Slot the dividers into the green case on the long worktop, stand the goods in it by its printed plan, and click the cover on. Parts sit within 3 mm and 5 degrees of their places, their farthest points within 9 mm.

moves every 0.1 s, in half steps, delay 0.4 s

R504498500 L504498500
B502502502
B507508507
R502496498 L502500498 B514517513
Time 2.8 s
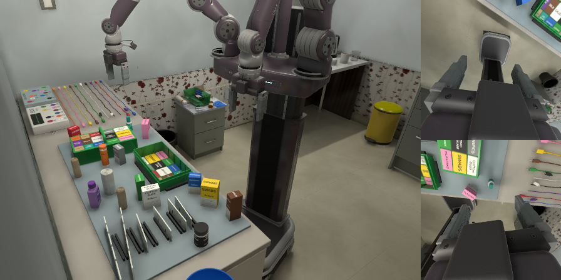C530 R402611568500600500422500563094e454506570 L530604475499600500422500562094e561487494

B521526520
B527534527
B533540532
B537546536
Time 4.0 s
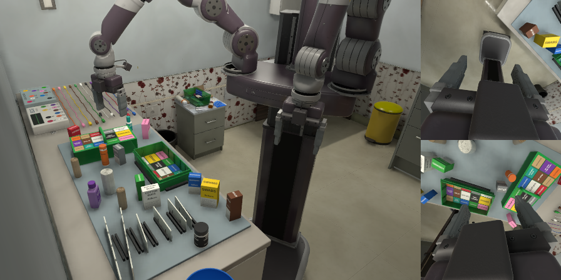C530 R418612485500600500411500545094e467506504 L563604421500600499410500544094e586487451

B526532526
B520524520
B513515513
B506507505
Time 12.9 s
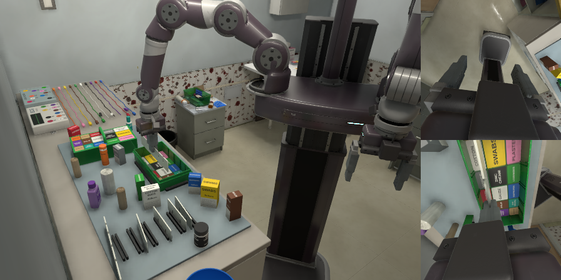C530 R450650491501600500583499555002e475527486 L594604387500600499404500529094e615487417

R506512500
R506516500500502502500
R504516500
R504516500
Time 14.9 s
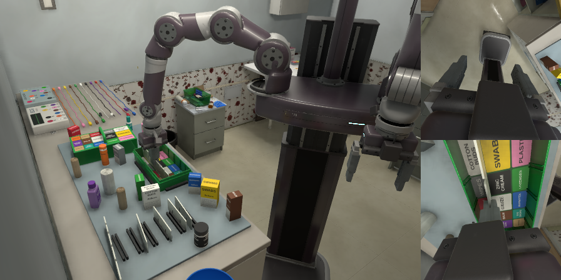C530 R451664491499600500584501555002e472540486 L595604387500600499404500529094e615487417

hold
R504506500500500498511
R504498502e492496501 Le500500502
R502494502
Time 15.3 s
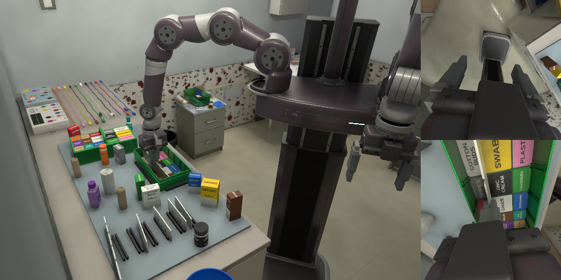C530 R451666491500600500584500555002e472542487 L595604387499600499404500529094e615487417

R502484500
R504470498
R504454496
R499430486
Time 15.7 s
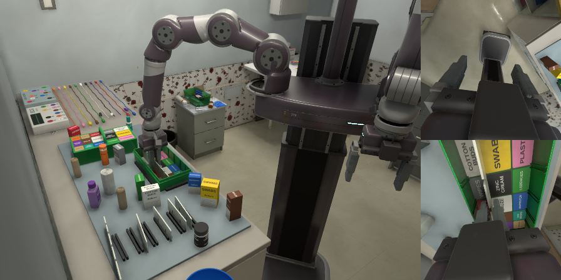C530 R451666491501600500584500555013e471542487 L594604387500600499404500529094e615487417

R496414468
R492424437500502500500
R490450409500504500500
R488480385500504500500
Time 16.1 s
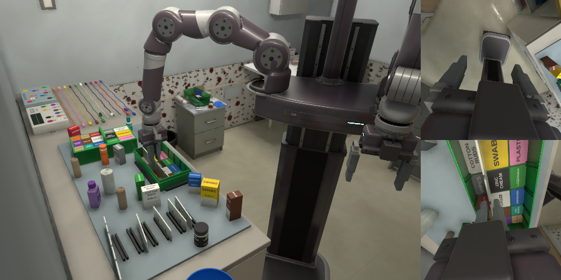C530 R451659490500600500584500555013e472536486 L595604387500600499404500529094e616487417

R487502373500504500500
R483512371498506502500
R485514371498506504500
R485512369496506506500
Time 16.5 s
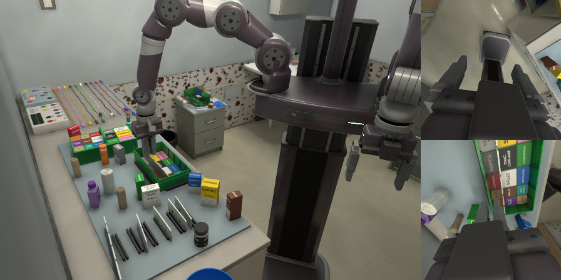C530 R449646476500600500585500553013e475523477 L595604387500600499404500529094e616487417

R485512369496506506500
R485512369496506506500
R485512369494504506500
R485512369494504504500
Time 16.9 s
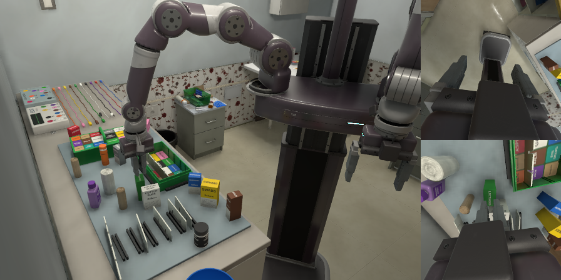C530 R445649449498600501586501550013e475527458 L594604387500600499404500529094e615487417

R485512369496506502500
R487512373
R488512381498504502500
R492508407
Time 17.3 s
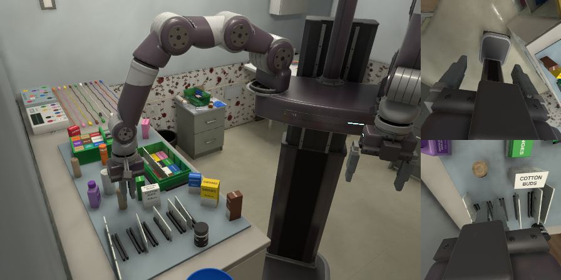C530 R441651423495600498588505547013e478534442 L595604387500600499404500529094e616487417

R496504438
R498500470
hold
R502498500
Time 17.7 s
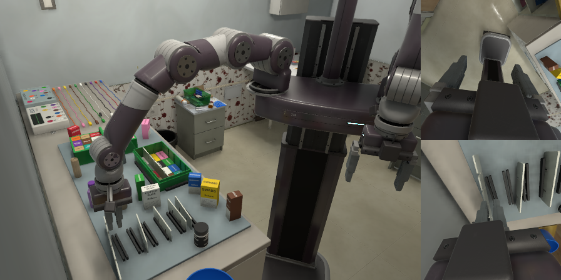C530 R437654397495600498590506544013e482547429 L594604387500600499404500529094e616487417

hold
R502500500
R502510500
R500524500
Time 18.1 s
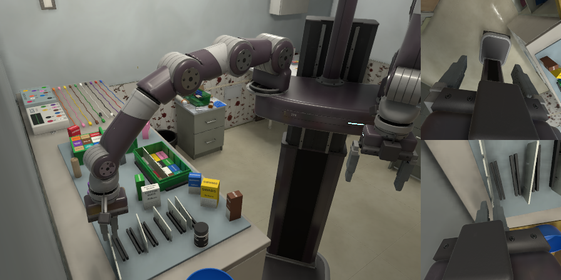C530 R436655392494600498590506544013e484554426 L595604387500600499404500529094e616487417

R502542500
R502552502
R502546502
R502530500498500502500
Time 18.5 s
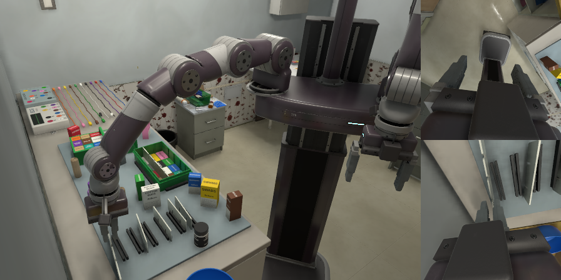C530 R436656392494600497590506544013e484555426 L595604387500600499404500529094e616487417

R504514500
hold
R502496502
hold
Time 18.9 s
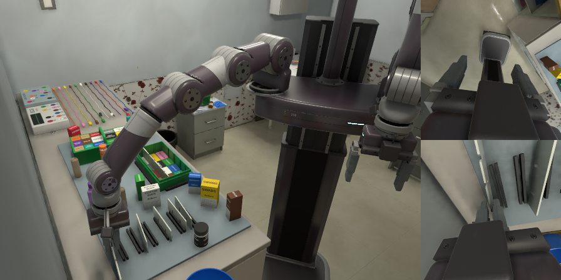C530 R436666392494600498590506544013e484566426 L594604387500600499404500529094e616487417

R502498502500500500495
hold
R502496502500500500497
hold
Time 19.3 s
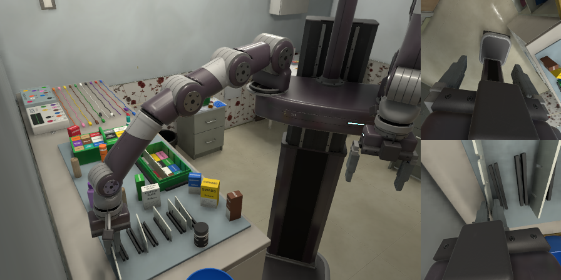C530 R436667392494600497590507544013e485568427 L595604387500600499404500529094e616487417

hold
hold
R502496500500500502497
R502494500
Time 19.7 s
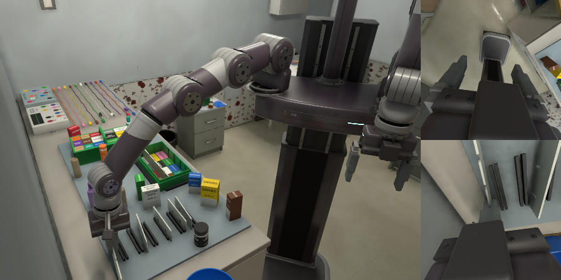C530 R436667392494600497590507544002e484568427 L595604387500600499404500529094e616487417

R504488500
R504470502500500500504
R504450504
R505418512500494500500
R510396529502484500500
R514402557504466500500
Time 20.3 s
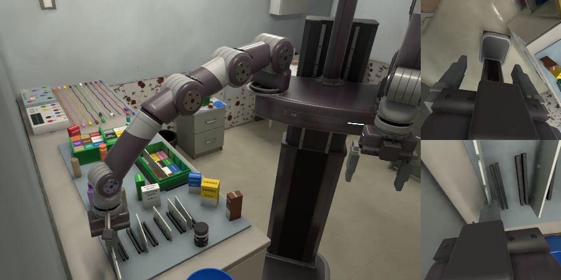C530 R436667391493600497590507544002e484567426 L595604387500600499404500529094e616487417

R520428582506446500500
R524460594506434500500
R522482594506428500500
R522494592508424499500
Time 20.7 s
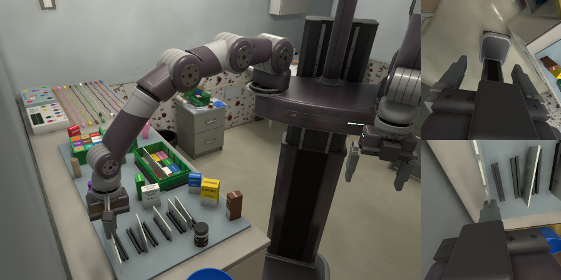C530 R436652394493600496587508548002e483548427 L594604387500600499404500529094e616487417

R520498586508424501500
R520498582506424500500
R521498580506424500500
R519496577508424499500
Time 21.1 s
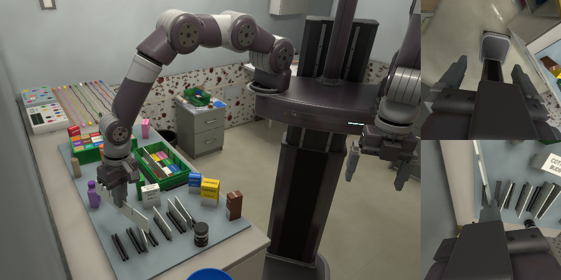C530 R441642411493600496558507581002e483530435 L595604387500600499404500529094e615487417

R519498577508426499500
R519498573506426498500
R519498573504424498500
R517496573504424498500
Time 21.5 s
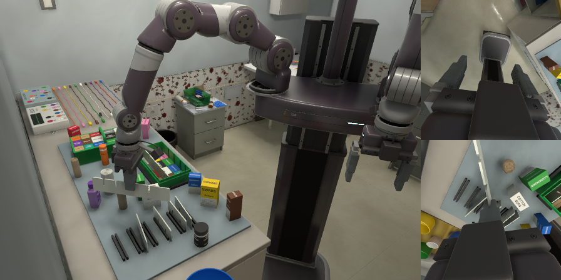C530 R445642428494600497507503600002e481524444 L595604387500600499404500529094e616487417

R519498573506426498500
R519498573504426498500
R519498573504424498500e489490545 Le500500502
R519496575502424498500
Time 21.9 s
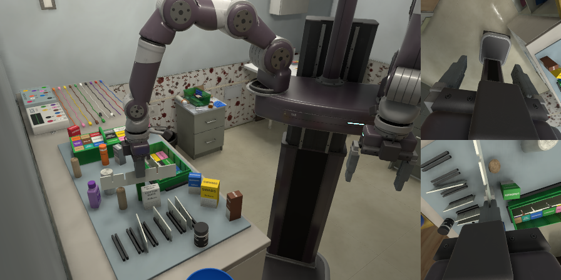C530 R448642443496600498455500589002e480521453 L595604387500600499404500529094e616487417

R519496577502424498500
R519498579502424498500
R520498582502424498500
R522498588502424500500
